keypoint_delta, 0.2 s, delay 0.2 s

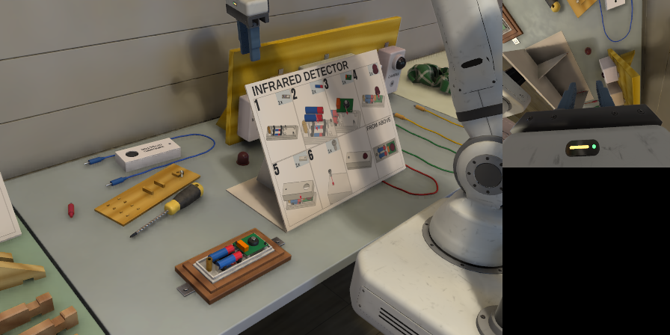R 20 347 1067, 14 99 6, -43 0 90, 38. Base. Camera 631, 3 51 86, 100 -6 0

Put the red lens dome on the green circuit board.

R495619514503499500510498504
